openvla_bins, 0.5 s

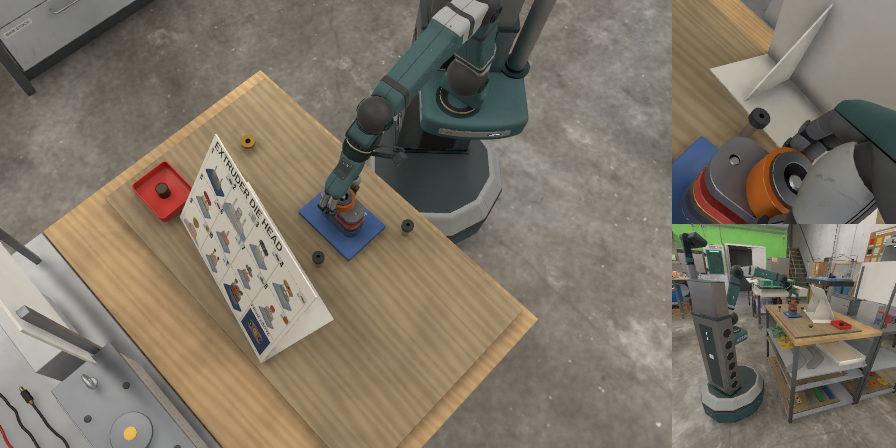R 16 -52 1333, 3 44 90, -72 64 -28, 50, tips 14 14 124, 21 78 125, 4 79 125. Base. Camera 2137, 1 -39 -92

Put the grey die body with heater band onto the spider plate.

127 127 132 128 129 130 92 128 128 128 128 128 128 128 128 128 128 128 128
